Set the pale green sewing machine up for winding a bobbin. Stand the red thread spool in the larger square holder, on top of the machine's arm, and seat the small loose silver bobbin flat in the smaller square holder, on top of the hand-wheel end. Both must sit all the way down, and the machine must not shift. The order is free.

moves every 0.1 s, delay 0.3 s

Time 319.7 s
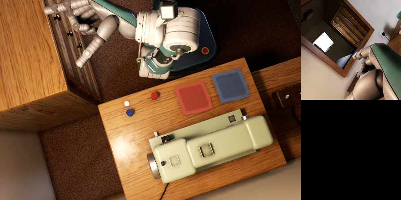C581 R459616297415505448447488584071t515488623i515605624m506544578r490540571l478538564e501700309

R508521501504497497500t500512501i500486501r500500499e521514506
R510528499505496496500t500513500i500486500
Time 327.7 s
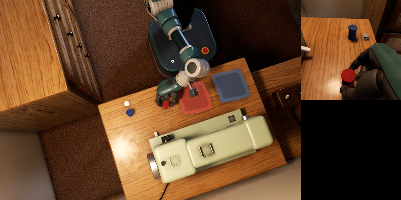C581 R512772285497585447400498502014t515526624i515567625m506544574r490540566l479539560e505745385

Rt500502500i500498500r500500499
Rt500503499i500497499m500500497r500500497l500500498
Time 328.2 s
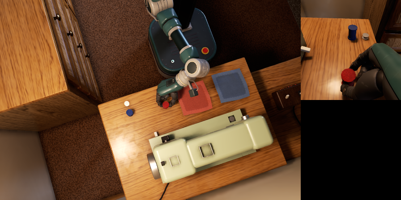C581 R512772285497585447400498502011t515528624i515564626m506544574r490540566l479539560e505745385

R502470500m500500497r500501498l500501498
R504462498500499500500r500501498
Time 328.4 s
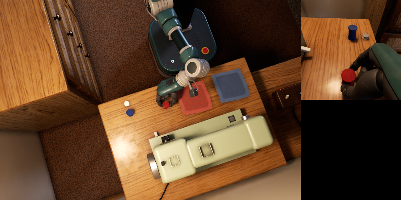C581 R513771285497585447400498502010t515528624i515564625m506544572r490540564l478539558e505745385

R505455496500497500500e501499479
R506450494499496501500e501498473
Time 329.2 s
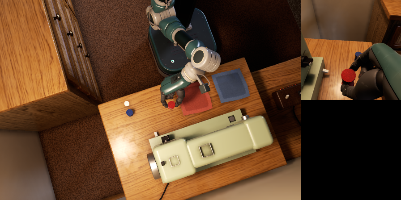C581 R517737280502585447400498493010t515528624i515564626m506544569r490541561l478540555e508744369

R518454481499493500500e544481464
R519457479499495501500e542477464
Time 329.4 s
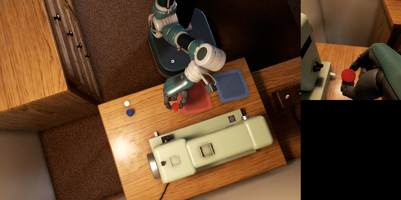C581 R519726277505585447401498488010t515528624i515564626m506544569r490541561l478540555e511742359

R520462477500496501500e536473465
R520470475
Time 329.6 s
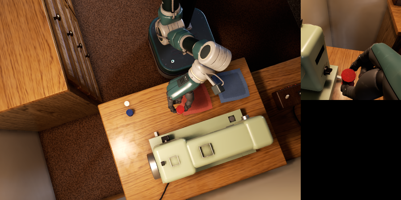C581 R523716273508585448402498482010t515528624i515564626m506544569r490541561l478540555e519739352

R519481476
R515491479e503485480
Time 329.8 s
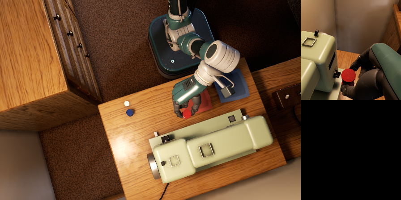C581 R527706268510585448403498478010t515528624i515564626m506544569r490541561l478540555e528734344

R511499484e494491485
R506502491e493495491
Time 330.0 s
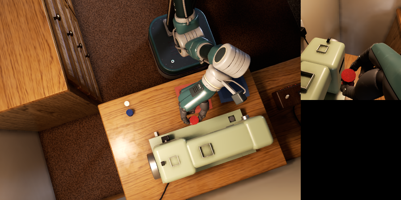C581 R531699263511585449403498476010t515528624i515564626m506544569r490541561l478540555e534728337

R503502497
R502501501499499499500
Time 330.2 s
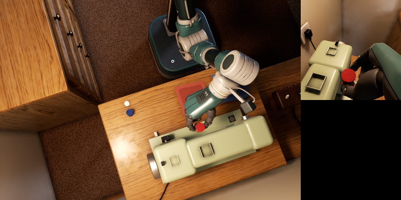C581 R535697257510585448403497476010t515528624i515564626m506544569r490541561l478540555e535725333

hold
hold
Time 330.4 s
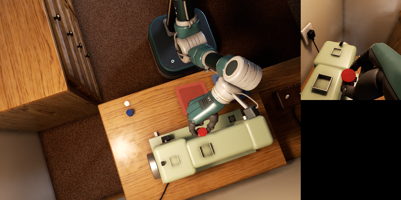C581 R536697255510585448403497476010t515528624i515564626m506544569r490541561l478540555e533724331

R503500495
R506500488
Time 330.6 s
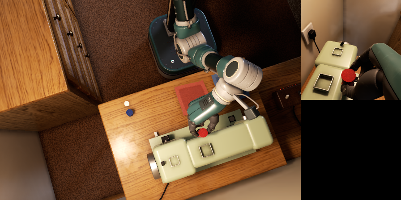C581 R536697255511585448403498476010t515528624i515564626m506544569r490541561l478540555e533724331

R509501483
R510502481e499489487
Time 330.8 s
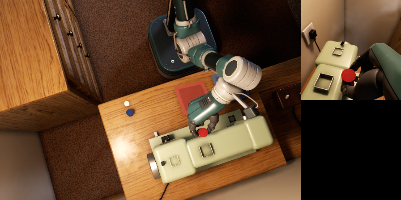C581 R536697255511585448403498475010t515528624i515564626m506544569r490541561l478540555e533724332

R509501481e497489486
R507502484
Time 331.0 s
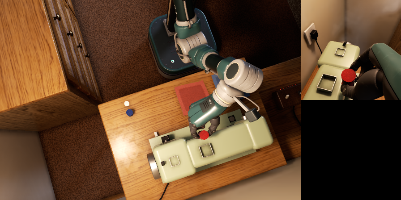C581 R537697252511585448403498475010t515528624i515564626m506544569r490541561l478540555e534723330

R505503490
R504504495
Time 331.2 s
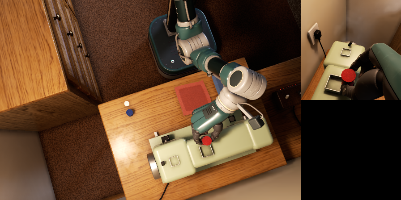C581 R539698249511585448403498475010t515528624i515564626m506544569r490541561l478540555e534721328

R502506498
R501508500
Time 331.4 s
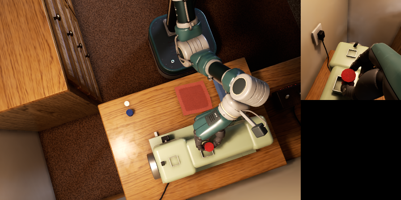C581 R540698243511585448403498476010t515528624i515564626m506544569r490541561l478540555e534719326

R500508501
R501508502
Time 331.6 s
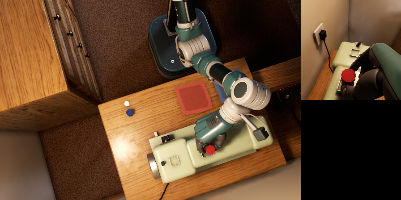C581 R541699242511585448403498475010t515528624i515564626m506544569r490541561l478540555e535719326

R501507502
R501506502
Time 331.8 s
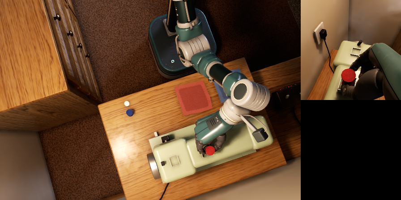C581 R541701241511585448403498475010t515528624i515564626m506544569r490541561l478540555e535720327

Rt498504499i501494498
R501502501
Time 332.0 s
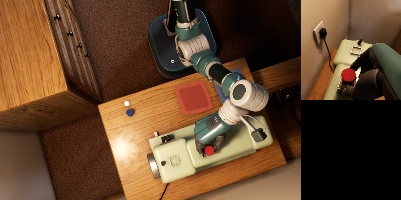C581 R541702241511584448403498476010t516529624i515564626m506544569r490541561l478540555e534721327

hold
hold
